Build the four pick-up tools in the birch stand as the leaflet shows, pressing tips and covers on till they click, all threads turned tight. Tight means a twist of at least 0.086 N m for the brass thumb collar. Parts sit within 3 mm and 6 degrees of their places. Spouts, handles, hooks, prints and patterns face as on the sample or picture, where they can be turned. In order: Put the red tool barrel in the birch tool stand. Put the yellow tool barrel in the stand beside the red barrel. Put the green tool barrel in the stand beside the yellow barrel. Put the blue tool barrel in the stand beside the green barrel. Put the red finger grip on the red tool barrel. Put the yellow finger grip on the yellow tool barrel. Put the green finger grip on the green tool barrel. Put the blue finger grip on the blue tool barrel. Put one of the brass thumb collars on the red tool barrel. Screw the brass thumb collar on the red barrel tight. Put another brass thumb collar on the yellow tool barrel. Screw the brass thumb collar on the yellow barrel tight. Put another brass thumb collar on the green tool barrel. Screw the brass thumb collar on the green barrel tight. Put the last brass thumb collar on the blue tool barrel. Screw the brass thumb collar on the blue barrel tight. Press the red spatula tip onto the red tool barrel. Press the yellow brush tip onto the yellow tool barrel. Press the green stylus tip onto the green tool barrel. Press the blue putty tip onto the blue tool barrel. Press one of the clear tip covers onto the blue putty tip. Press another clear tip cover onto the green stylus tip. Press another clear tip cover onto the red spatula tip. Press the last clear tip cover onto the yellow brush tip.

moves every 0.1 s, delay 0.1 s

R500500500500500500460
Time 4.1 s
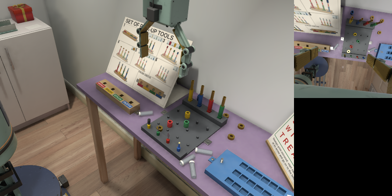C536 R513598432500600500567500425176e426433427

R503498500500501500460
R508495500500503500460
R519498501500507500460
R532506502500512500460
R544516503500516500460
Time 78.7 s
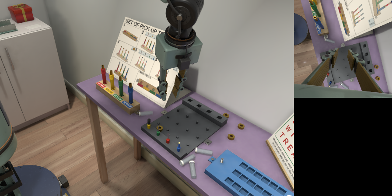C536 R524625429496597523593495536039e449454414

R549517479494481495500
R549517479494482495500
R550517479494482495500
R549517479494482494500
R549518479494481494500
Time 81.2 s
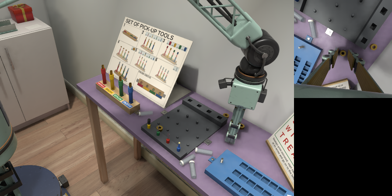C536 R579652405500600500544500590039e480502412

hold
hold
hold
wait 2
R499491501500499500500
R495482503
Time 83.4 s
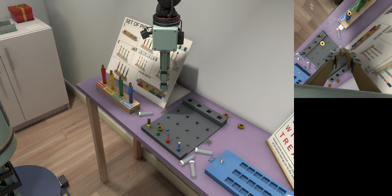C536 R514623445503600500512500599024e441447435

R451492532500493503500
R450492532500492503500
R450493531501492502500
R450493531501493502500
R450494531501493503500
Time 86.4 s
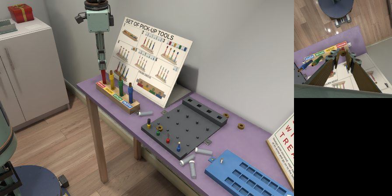C536 R450623485498600501481499598024e411430463

R500503501500538498500
R500503500500540499500
R500503500500542500500
R500503500500543500500
R501503500500543500500
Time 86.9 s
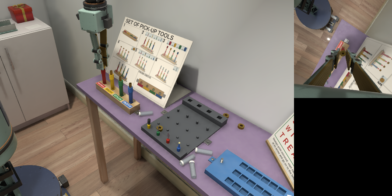C536 R450623485500600500549500587024e410430464

R501503500500543500500
R501503500500543500500
R500503500500543500500
R500503500500543500500
R501503500500543500500
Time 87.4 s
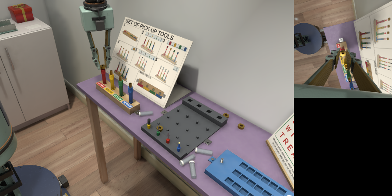C536 R451623485500600500594500535024e411430464

R501503500500543500500
R501503500500542500500
R501503500500542500500
R501503500500543499500
R501503500500543499500
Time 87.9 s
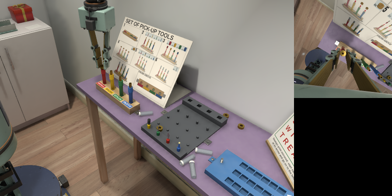C536 R451623485500600500589500454024e411430464

R500503500500543499500
R501503500501543500500
R501503499501543500500
R501503499500543500500
R500503500500543500500
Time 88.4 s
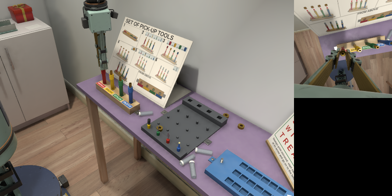C536 R451623485500600500531500405024e411430464

R500503500500543500500
R500503499500543500500
R500503499500543500500
R500503500500542500500
R500503500500542500500
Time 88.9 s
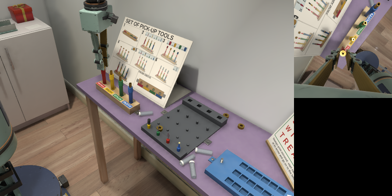C536 R451624485500600500456500410024e411430464

R500503500500543500500
R500503499500543500500
R500503499501543500500
R500503500501543500500
R500503500500543500500
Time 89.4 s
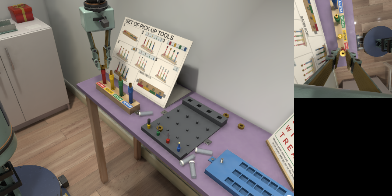C536 R451624485500600500409500458024e411430464

R500503500500542500500
R500503500500542500500
R500503500500543500500
R500503500500543500500
R500503500500543500500
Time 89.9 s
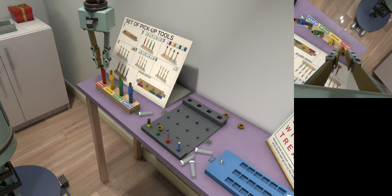C536 R451624485499600500406499533024e411430464

R500503500500541500510
R500503500500527500508
R500503500500511500500
hold
R500499500500498500500
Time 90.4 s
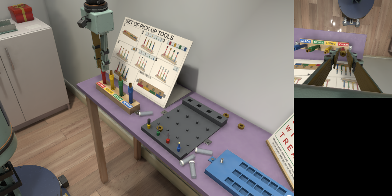C536 R451625485499600500437499578032e412430464

R500499500500485500500
R500499500500469500500
R500500500500459499500
R501500500500458499500
R501500500500458500500
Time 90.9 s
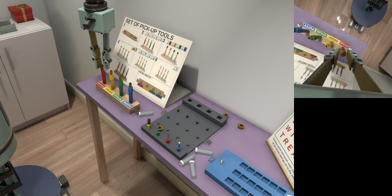C536 R451624485500600500410500543032e411430464

R500500500500458500500
R500500500500458500500
R500499500500458500500
R501499500500458500500
R500500500500458500500
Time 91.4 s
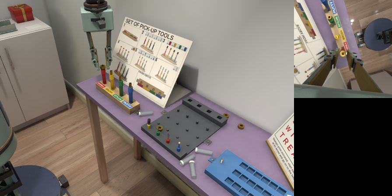C536 R451624485500600500405500468032e411430464

R500500500500458500500
R500500500499458500500
R500500500500458500500
R500500501500458500500
R500500500500458500500
